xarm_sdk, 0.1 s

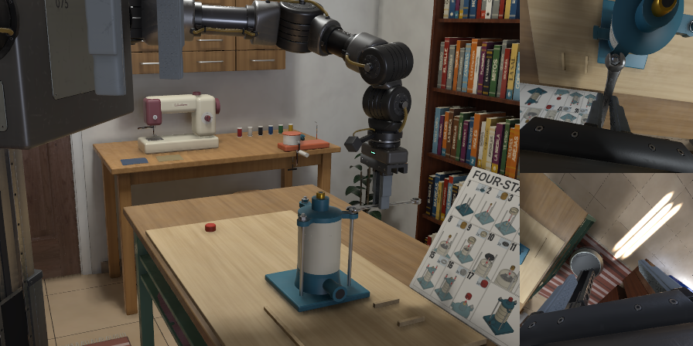R 425 -434 537, 0 0 -100, 0 -100 0, 110. L 617 304 209, 0 0 -100, -52 86 0, 13. Base. Camera 622 -879 579, -21 94 -26, 98 22 0
right.set_servo_cartesian([425.1, -434.4, 536.5, -180.0, 0.0, 0.0])
right.set_gripper_position(850)
left.set_servo_cartesian([616.7, 303.7, 208.7, -179.8, 0.2, -148.9])
left.set_gripper_position(104)
base.move(0.0, 0.0, 0.0)

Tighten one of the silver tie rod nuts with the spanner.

right.set_servo_cartesian([425.2, -434.5, 536.5, -180.0, -0.1, 0.0])
left.set_servo_cartesian([622.2, 293.6, 208.6, -179.8, 0.1, -158.4])
left.set_gripper_position(88)
base.move(-0.1, 0.1, 0.0)
